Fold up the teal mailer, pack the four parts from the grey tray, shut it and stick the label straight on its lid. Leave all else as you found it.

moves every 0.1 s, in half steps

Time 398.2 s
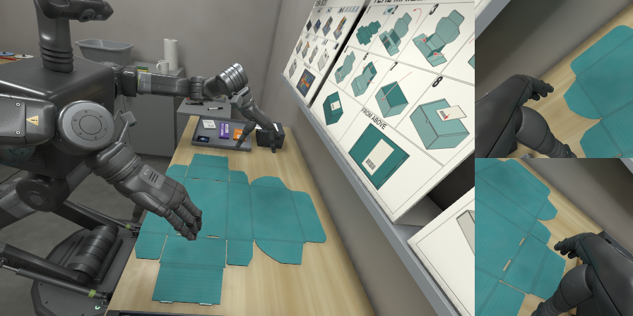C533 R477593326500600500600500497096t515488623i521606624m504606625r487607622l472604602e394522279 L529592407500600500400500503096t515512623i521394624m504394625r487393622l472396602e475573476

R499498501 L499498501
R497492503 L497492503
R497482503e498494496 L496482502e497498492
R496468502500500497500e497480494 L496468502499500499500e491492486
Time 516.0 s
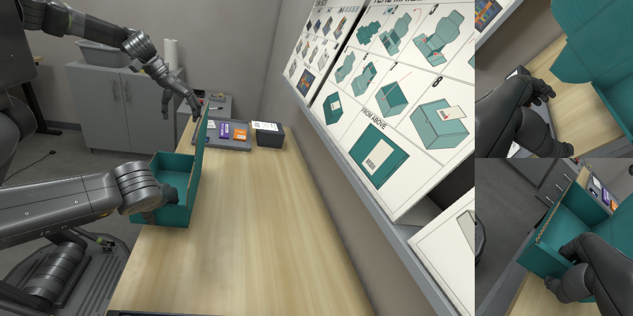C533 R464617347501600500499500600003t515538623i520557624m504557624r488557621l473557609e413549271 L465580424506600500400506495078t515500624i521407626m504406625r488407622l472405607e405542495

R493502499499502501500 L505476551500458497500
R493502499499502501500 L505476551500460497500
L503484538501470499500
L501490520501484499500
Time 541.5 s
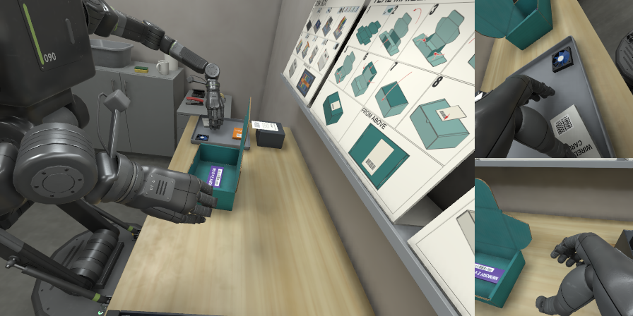C533 R486580332507579561599500489065t515507624i521587625m504587625r487587622l473589609e389555269 L485615496505600502477499597096t515511623i521401626m504396625r488395621l473399604e411537529

L486498506501500490500
L487498505501502490500
L487498505504502490500
L490498502502500491500
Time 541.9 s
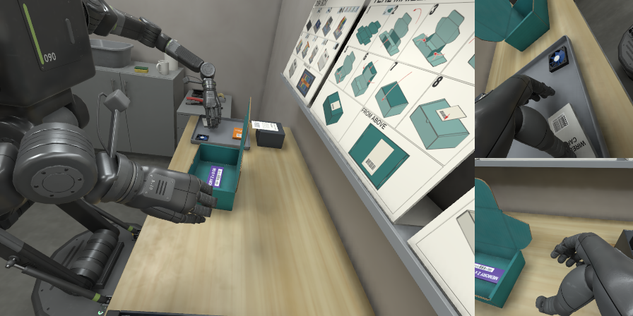C533 R486580332507579561599500489065t515507624i521587625m504587625r487587622l473589609e389555269 L483615497512599504478499597096t515510624i521401626m504396625r488395621l473399604e407535531

L493498502
hold
hold
hold
hold
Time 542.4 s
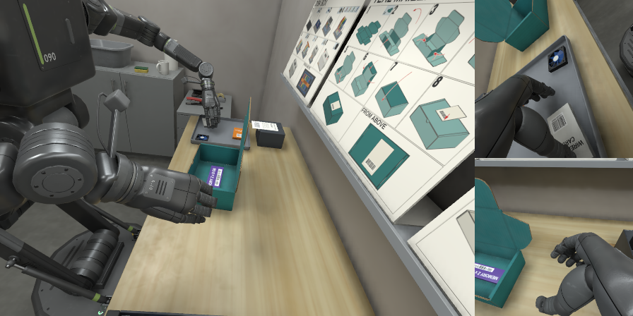C533 R486580332507579561599500489065t515507624i521587625m504587625r487587622l473589609e389555269 L482615497513599504477499597096t515510624i521401626m504396625r488395621l473399604e405534531

hold
L500500500
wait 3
L500494500499484501500t500492501i500500499m500505500r500506500l500505502
L500490500499468501500t500486501i500506499m500511500r500512500l500510504
L500486503500460503500t500486501i500506499m500512500r500512500l500510504
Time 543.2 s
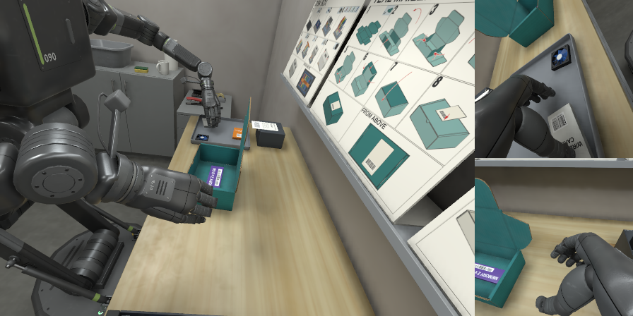C533 R486580332507579561599500489065t515507624i521587625m504587625r487587622l473589609e389555269 L482615497512599504468500595085t515503625i521404627m504401625r488402621l473406607e404533532

L500486500499460501500t500491500i500505499m500511500r500511500
L501484501497460503500t500497500i500506499m500505500r500505500
L501488501497458503500t500498500i500503500m500504500r500503500
L503490503499458501500i500503500r500501500
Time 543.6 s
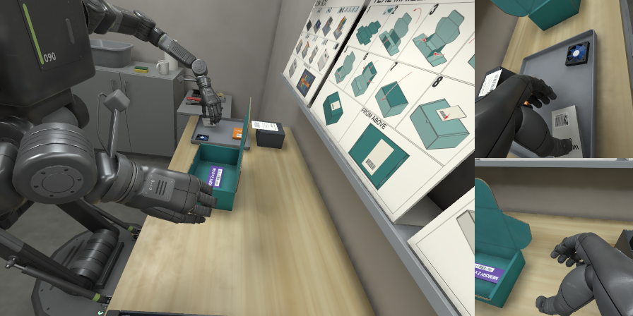C533 R486580332507579561599500489065t515507624i521587625m504587625r487587622l473589609e389555269 L482612498508599506443500582068t515494625i521412626m504411625r488411621l474414610e400530533

L501496501497458500500t500497500i500499500m500501500
L501498501496458502500t500493500i500502500m500502500
L501500501496458502500t500501500i500499500m500501500
L503500503496458502500t500496500i500503500m500502500
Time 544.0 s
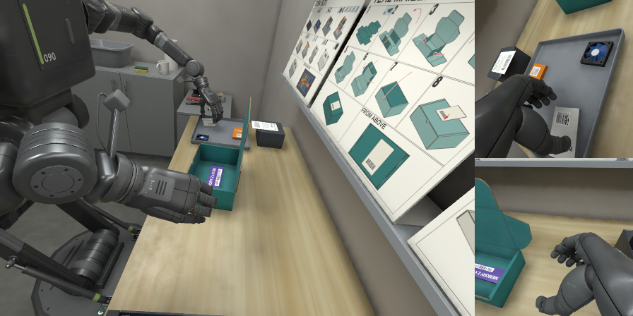C533 R486580332507579561599500489065t515507624i521587625m504587625r487587622l473589609e389555269 L482612498506600506422501562062t515490625i521412626m504414626r488412621l474414610e397528534

L502500504496458502500t500504500i500501500m500499500l499496499
L502500504496458502500
L503500503497458500500l499497499
L503500503497458500500
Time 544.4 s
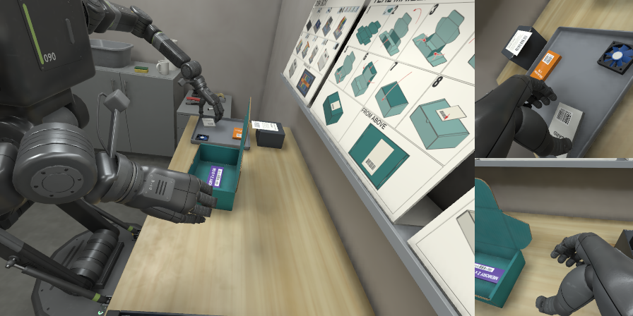C533 R486580332507579561599500489065t515507624i521587625m504587625r487587622l473589609e389555269 L483612499503600505407501538065t515493625i521413626m504413626r488412621l473410609e396527534

L503500503496458502500
L504500504496458502500
L504500504496456502500
L502500504496458502500
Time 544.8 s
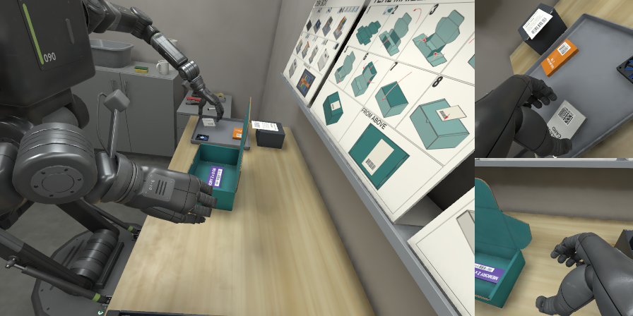C533 R486580332507579561599500489065t515507624i521587625m504587625r487587622l473589609e389555269 L483612500501600503401501510065t515494625i521413626m504413625r488412621l473410609e396528534

L502498504496458502500
L502500504496458502500
L504500504497460500500
L503500503499474501500
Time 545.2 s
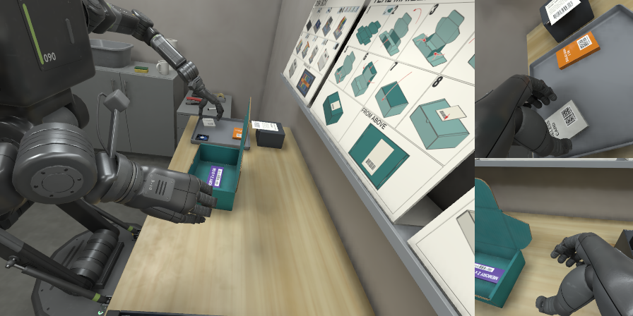C533 R486580332507579561599500489065t515507624i521587625m504587625r487587622l473589609e389555269 L483612500500600500402500482065t515494625i521413626m504413625r488412621l473410609e398530533

hold
hold
hold
L500500497
L500502497
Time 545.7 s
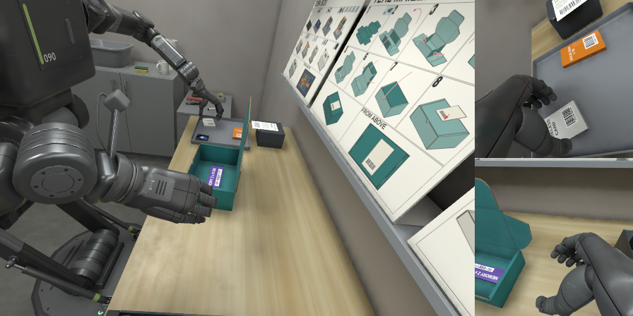C533 R486580332507579561599500489065t515507624i521587625m504587625r487587622l473589609e389555269 L483612500500600500403500477065t515494625i521413626m504413625r488412621l473410609e398531533

L500514497
L500526497e511506497
L500528497
L503518500
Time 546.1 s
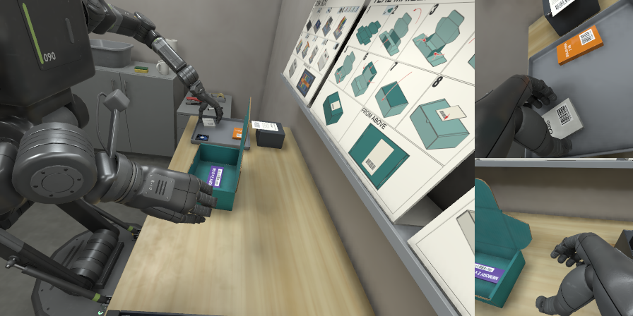C533 R486580332507579561599500489065t515507624i521587625m504587625r487587622l473589609e389555269 L483616500500600500403500477065t515494625i521413626m504413625r488412621l473410609e400532533

L500516500
L500514500
hold
L500504500500498500500
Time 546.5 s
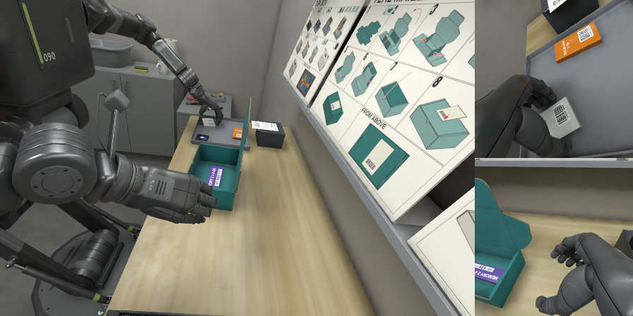C533 R486580332507579561599500489065t515507624i521587625m504587625r487587622l473589609e389555269 L483619500500600500403500477065t515494625i521413626m504413625r488412621l473410609e401533532

hold
Lt500496500i500502500m500502500r500506500l500506500
Lt501491500i500505500m500503500
Lt501486499i500507500m500504500r500505500
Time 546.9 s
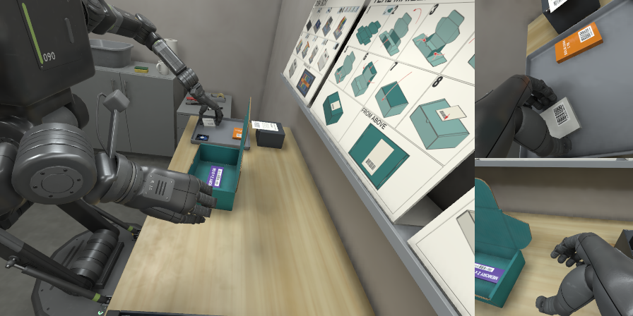C533 R486580332507579561599500489065t515507624i521587625m504587625r487587622l473589609e389555269 L484619500500600500403500477062t515492625i521415626m504414625r488416621l473415609e401534532

Lt501486499i500507500m500505500r500503500l500502500
Lt501487498i500508499m500506499r500505500l500505500
Lt501489498i500510499m500507499r500507500l500507500
Li500511499r500502500
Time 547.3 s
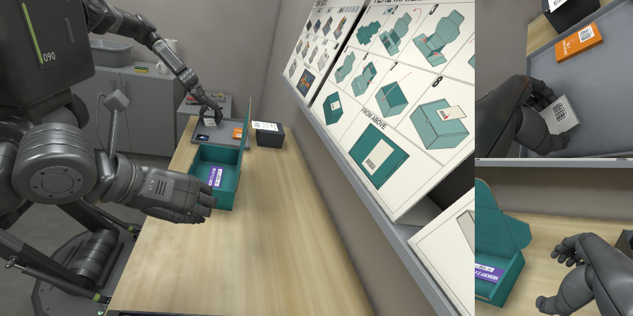C533 R486580332507579561599500489065t515507624i521587625m504587625r487587622l473589609e389555269 L484619500500600500403500477051t516485624i521419625m504419625r488420622l473421609e401534532

Lt500487499m500506500r500501500l500503500
L497496500m500505500r500501500
L497482500501502501500
L497454500
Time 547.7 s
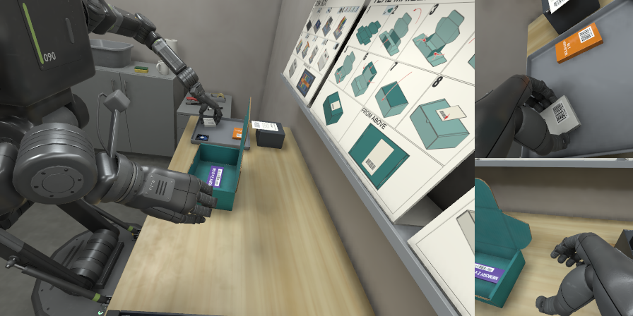C533 R486580332507579561599500489065t515507624i521587625m504587625r487587622l473589609e389555269 L483618500500600500403500477050t515486625i521420625m504420625r488421622l473424609e400533533

L500418500
L510410480500504500500
L529430445500510500500
L544456413499518501500
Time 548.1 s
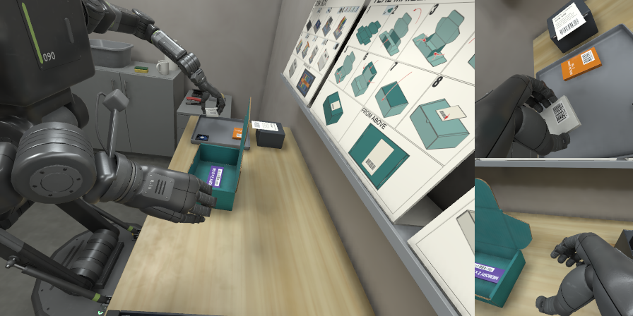C533 R486580332507579561599500489065t515507624i521587625m504587625r487587622l473589609e389555269 L486602493500600500402500482050t515486625i521420625m504420625r488421622l473424609e399529533

L550466402499520501500
L552466401500520500500
L548466403500520500500
L537472401500516500500e572526466
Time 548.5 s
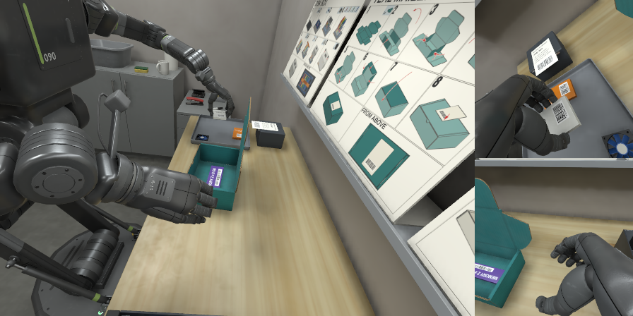C533 R486580332507579561599500489065t515507624i521587625m504587625r487587622l473589609e389555269 L495596477500600500400500494050t515486625i521420625m504420625r488421622l473424609e413537528

L515484395500512500500
L498494390500508500500
L490498390500506500500
L491496391500506500500
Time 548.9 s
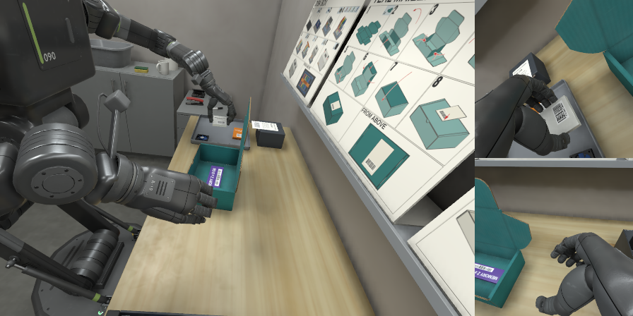C533 R486580332507579561599500489065t515507624i521587625m504587625r487587622l473589609e389555269 L496594453500600500400500501050t515486625i521420625m504420625r488421622l473424609e426543520

L491496391500506500500e564530442
L492498390500506500500e565528435
L492498390500506500500e563528428
L495500393e559530424
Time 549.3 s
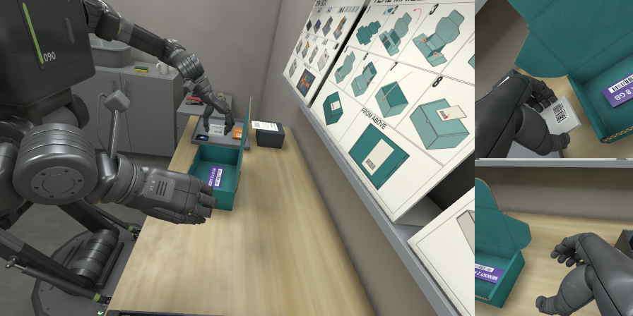C533 R486580332507579561599500489065t515507624i521587625m504587625r487587622l473589609e389555269 L495594431499600500400499505050t515486625i521420625m504420625r488421622l473424609e438549507

L500500397499504499500e557522420
L504502401
L507502401500504500500
L506502399500504500500
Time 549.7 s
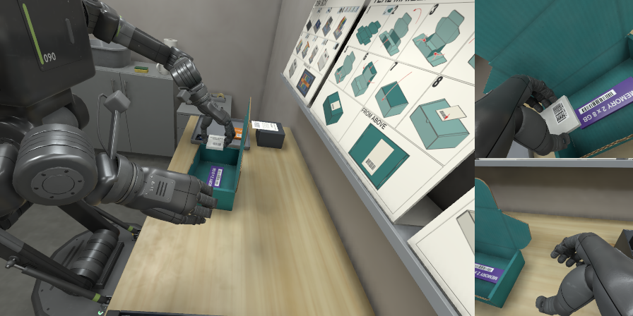C533 R486581332507579561599500489065t515507624i521587625m504587625r487587622l473589609e389555269 L496595410499600500400499507050t515486625i521420625m504420625r488421622l473424609e449553491

L506502399
L506512411
L507528425e517512429
L506546452
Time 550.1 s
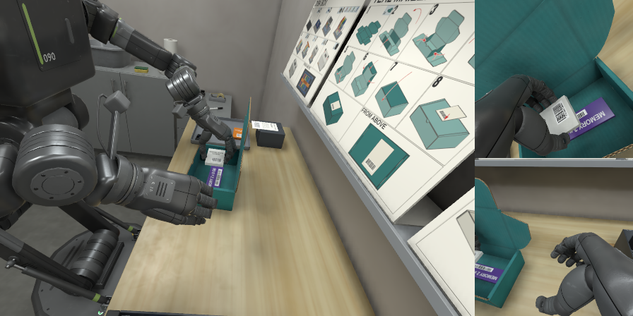C533 R486581332507579561599500489065t515507624i521587625m504587625r487587622l473589609e389555269 L497599393500600501400499508050t515486625i521420625m504420625r488421622l473424609e454557474

L505558477
L503566497
L500568503
L500556503
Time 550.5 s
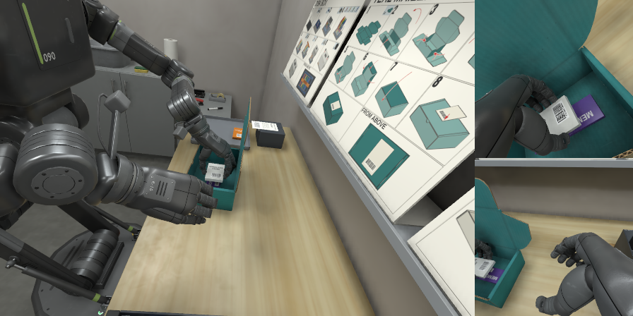C533 R486580332507579561599500489065t515507624i521587625m504587625r487587622l473589609e390555269 L498612391500600500400500508050t515486625i521420625m504420625r488421622l473424609e452562470

L499536501
L499518501t499486498i500507499
L499510501
L499508501
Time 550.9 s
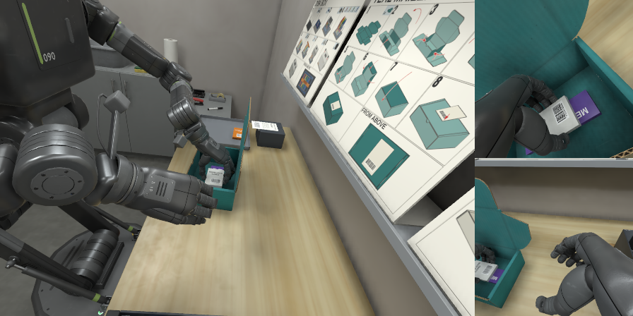C533 R486581332507579561599500489065t515507624i521587625m504587625r487587622l473589609e389555269 L498616391500600500400500508050t515486625i521420625m504420625r488421622l473424609e451564470

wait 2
L499500504t500489499i500506500m500503500
L499496504t500496500i500502500m500501500r500501500
L499480504t500501500i500499500m500499500r500499500l500499500e509486505
L499458504t500501500i500499500m500499500r500498500l500498500
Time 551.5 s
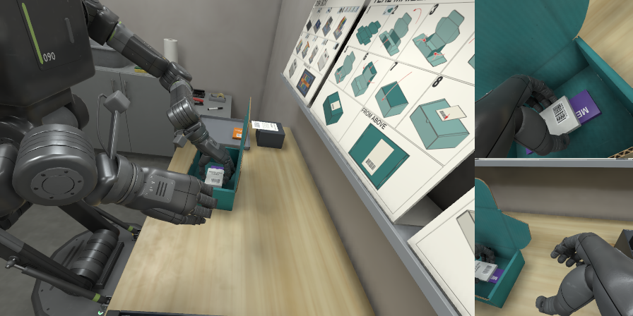C533 R486581332507579561599500489065t515507624i521587625m504587625r487587622l473589609e389555269 L498615391500600500400500508052t515487625i521419625m504419626r488420622l473424609e451563470

L500424503500502500500t500502500i500498500m500498500r500497500l500497500
L499402507t500501500i500499500m500499500r500499500l500499500
L491408530500512500500t500504500i500497500m500496500r500496500l500496500
L484436559500524500500t500509500i500491500m500492500r500491500l500489500e496462575
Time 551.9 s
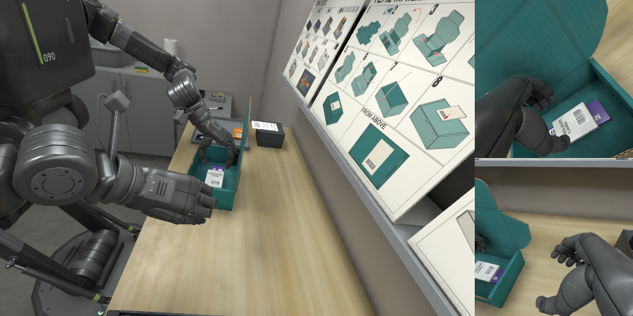C533 R486581332507579561599500489065t515507624i521587625m504587625r487587622l473589609e389555269 L497599393500600500401500511056t515489625i521417625m504417626r488418622l473421609e454557473

L483468587503534500500t500513500i500486500m500487500r500486500l500485498e479464606
L484484600503538500500t500516500i500483500m500484500r500486500l500485496
L486494604504540498500t501516498m500483499r500487500l500488495
L486494604504540498500i500493499r500491500l499489495
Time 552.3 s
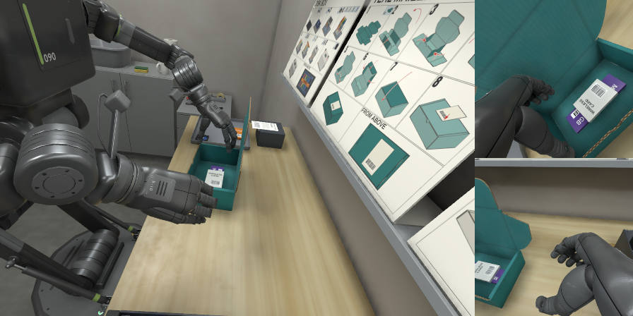C533 R486580332507579561599500489065t515507624i521587625m504587625r487587622l473589609e390555269 L495595411501600502406500535093t515507624i521398625m504399626r487401622l473402606e448551495

L487496602504540498500i500496499r500493500
L487498602504540498500m500499500
L497504606504540498500
L508510610504540498500e436452569
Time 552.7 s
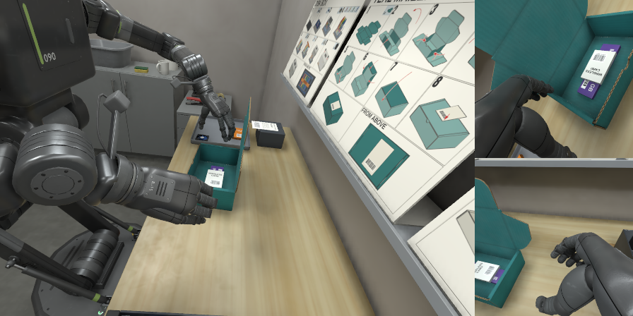C533 R486580332507579561599500489065t515507624i521587625m504587625r487587622l473589609e389555269 L493595429503600505418500557096t515512623i521396625m504394625r487394622l472397603e434543514

L518514611503540497500
L519514610503540497500
L516516610504542496500
L519514607504542496500
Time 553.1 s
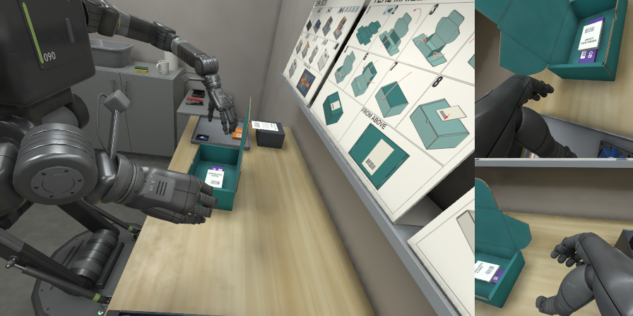C533 R486580332507579561599500489065t515507624i521587625m504587625r487587622l473589609e389555269 L496598453507600506439500579096t515512623i521396625m504394625r487394622l472397603e424536523

L527518592503542497500
L539522573503540497500
L544526562503542497500
L546526559503542497500
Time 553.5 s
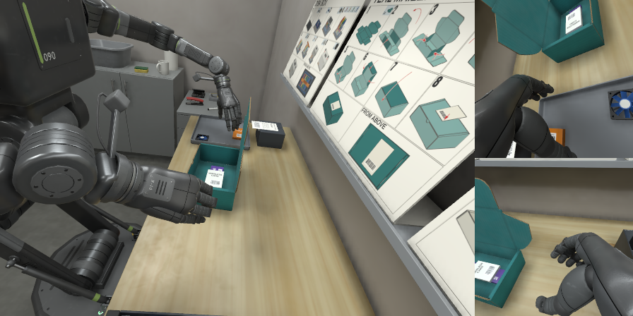C533 R486580332507579561599500489065t515507624i521587625m504587625r487587622l473589609e389555269 L503602470511599505463500593096t515512623i521396625m504394625r487394622l472397603e424537523

L545526560500542497500
L545526558501540496500
L539530544501538496500
L535532527501534496500
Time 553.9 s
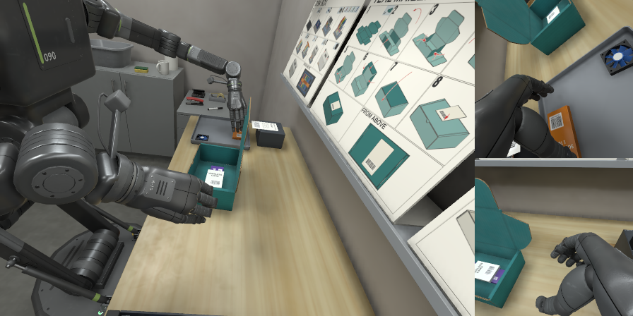C533 R486580332507579561599500489065t515507624i521587625m504587625r487587622l473589609e389555269 L512608480514599501489500599096t515512623i521396625m504394625r487394622l472397603e433542515

L533532517500532497500
L530532514501530499500
L519520509501520499500
L507506504
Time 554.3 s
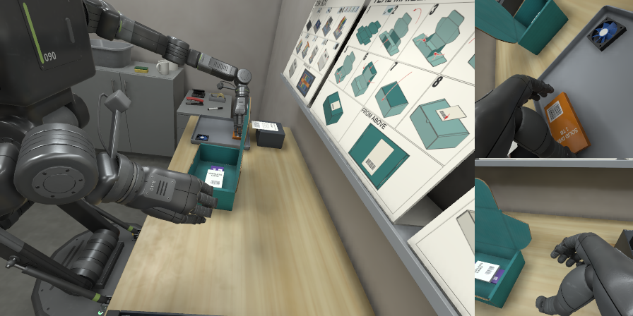C533 R486581332507579561599500489065t515507624i521587625m504587625r487587622l473589609e389555269 L518614483515599498509501600096t515512623i521396625m504394625r487394622l472397603e443545504

hold
L499498501501500499500
hold
L499498501
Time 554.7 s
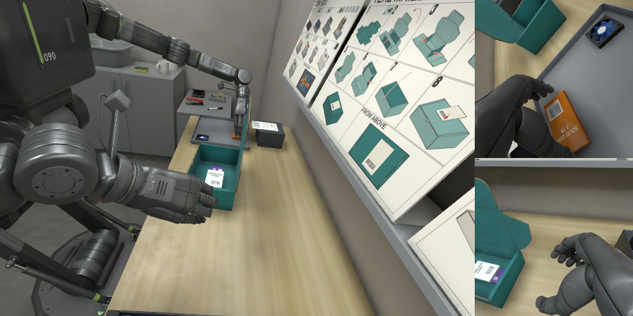C533 R486580332507579561599500489065t515507624i521587625m504587625r487587622l473589609e389555269 L518614483516599499510500600096t515512623i521396625m504394625r487394622l472397603e444545504

hold
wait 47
L500508500499500507500
L500518500498498511500
L500520500
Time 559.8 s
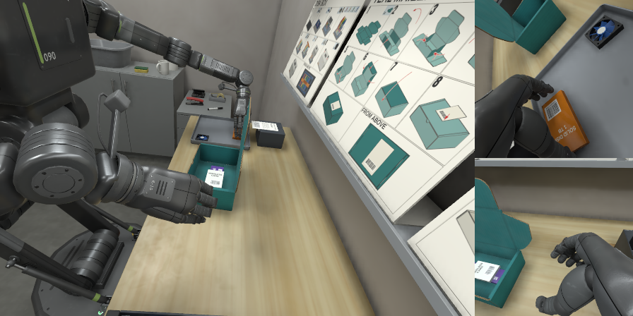C533 R486580332507579561599500489065t515507624i521587625m504587625r487587622l473589609e389555269 L518616483512599498509501600096t515512623i521396625m504394625r487394622l472397603e446546500

L500514500
L499510501
L497510500
hold
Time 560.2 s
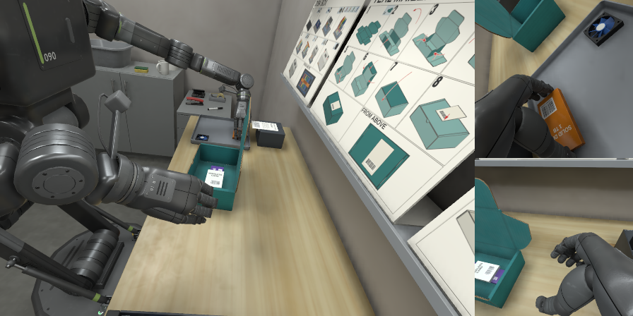C533 R486581332507579561599500489065t515507624i521587625m504587625r487587622l473589609e389555269 L518619483511599498509501600096t515512623i521395624m504394625r487394622l472397603e447547497

hold
hold
L499500501t500491501i500501500m500505500r500505500l500504502
hold
Lt499495501m500505500l500505502
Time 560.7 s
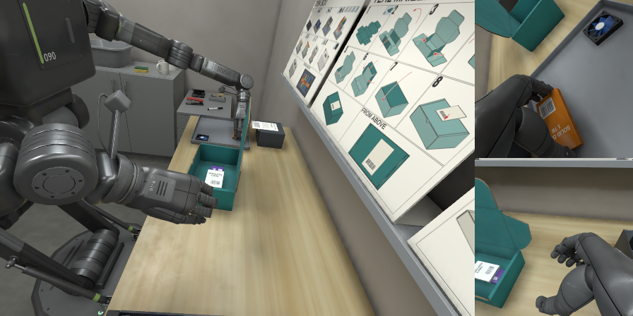C533 R486580332507579561599500489065t515507624i521587625m504587625r487587622l473589609e389555269 L518619483511599498509501600096t516509623i521395624m504397625r488397622l473402605e447547497

Lt499494501i500502500m500501500
Lt500488502i500505501m500502500r500500499l499498499
Lt500481503i500507502m500503501r500501500
Lt500479503i500508503m500505501r500502500
Lr500503501
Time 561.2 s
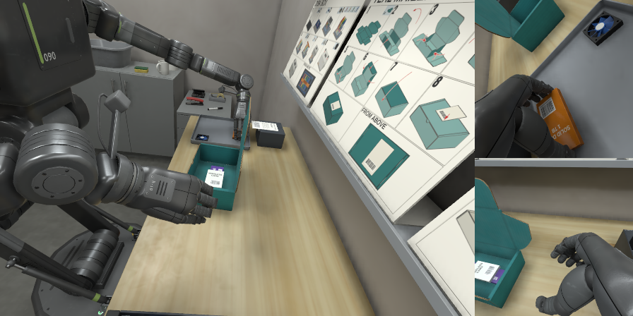C533 R486580332507579561599500489065t515507624i521587625m504587625r487587622l473589609e389555269 L518619483511599498509501600096t515508624i521396625m504397625r487398621l473404607e448547497

hold
Lt501480502
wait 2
L499488499500502503500
L497472497
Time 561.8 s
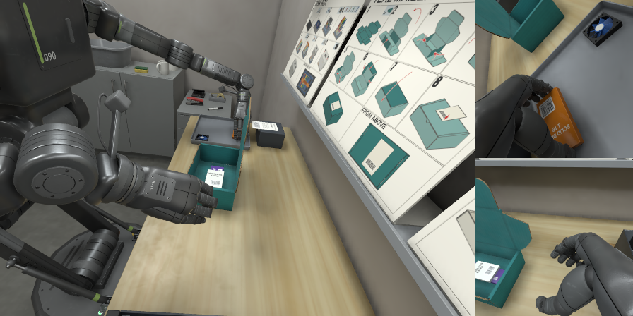C533 R486581332507579561599500489065t515507624i521587625m504587625r487587622l473589609e389555269 L518618483510599498509501600096t516507624i521395624m504396625r487398622l473404606e448547497

L483452495499500501500e474478549
L463438493t499482502i500510503m500507500r500502500e448472580
L451438477e441472579
L454448452
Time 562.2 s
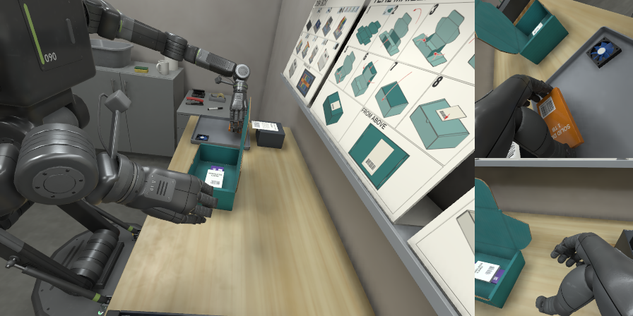C533 R486580332507579561599500489065t515507624i521587625m504587625r487587622l473589609e389555269 L511607480510599498509501600096t516507624i521395624m504397625r487398621l472404606e440542509

L462458435
L466462428
L467460426
L467460426m500506501r500503501
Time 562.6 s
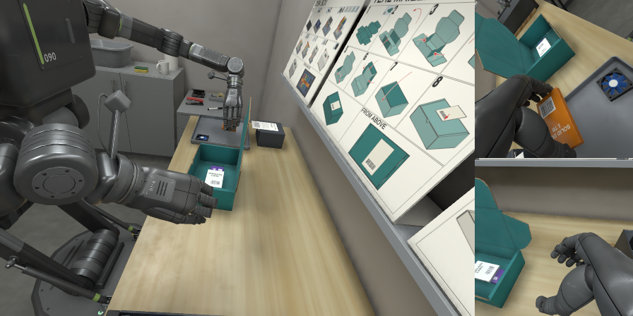C533 R486581332507579561599500489065t515507624i521587625m504587625r487587622l473589609e389555269 L505600465510599498509501600096t516507624i521395624m504397625r487398621l472403606e435540515

L468466422e500484506
L475478409
L481486399
L484490393
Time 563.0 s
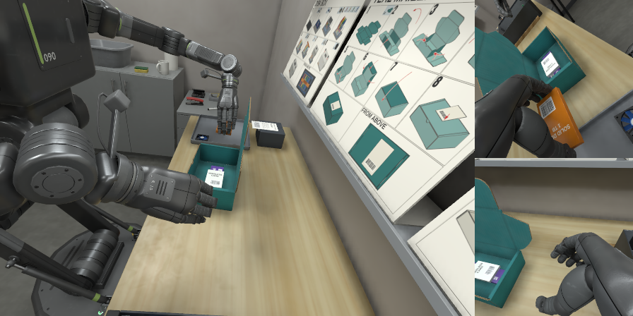C533 R486580332507579561599500489065t515507624i521587625m504587625r487587622l473589609e389555269 L500596447510600498509502600096t516507624i521395624m504397625r487398622l472403606e436539514

L486488394
L484488396
L487492399e538504459
L489496403e541500456
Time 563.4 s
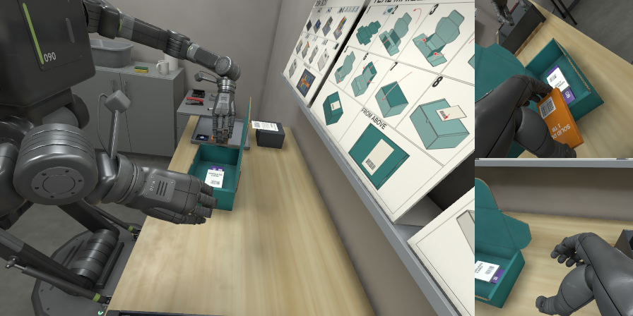C533 R486580332507579561599500489065t515507624i521587625m504587625r487587622l473589609e389555269 L498595429509600498509502600096t516507624i521395624m504397625r487398622l472403606e443540507

L493500404
L495502408
L496500410
L493500410
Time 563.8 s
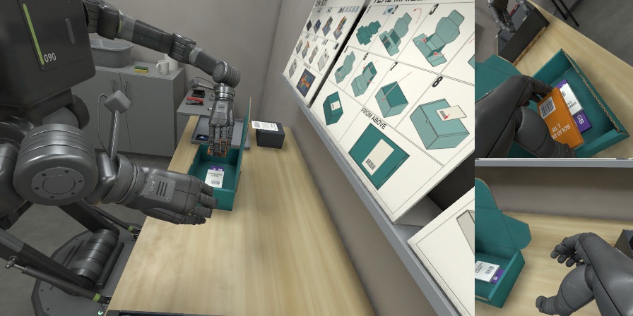C533 R486581332507579561599500489065t515507624i521587625m504587625r487587622l473589609e389555269 L497595408509600498509502600096t516507624i521395624m504397625r487398622l472403606e451541496

L495510414t498482502i500511503r501502500
L497528427e524512444
L498556452
L499584477
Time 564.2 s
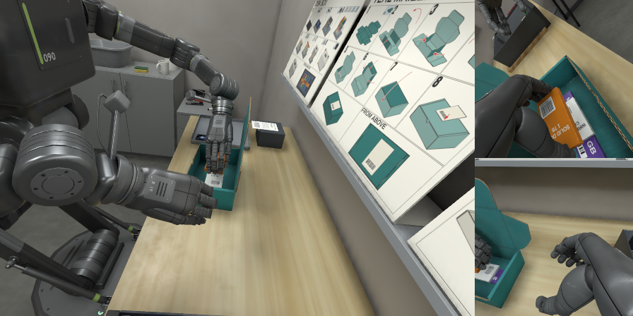C533 R486580332507579561599500489065t515507624i521587625m504587625r487587622l473589609e389555269 L496601395509600498509502600096t515507624i521395625m504396625r488398621l472403606e456544485

L497584497
L497552503
L499520501
L499510501
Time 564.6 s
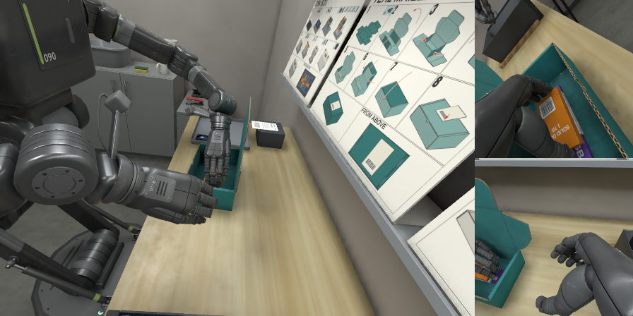C533 R486580332507579561599500489065t515507624i521587625m504587625r487587622l473589609e389555269 L496613394509600497509502600096t515507624i521395625m504396625r488398621l472403606e454550482

L499508501t501482502i500510503r500503501
hold
hold
hold
L499500504t500491501i500505501m500503500r500501500l500499500
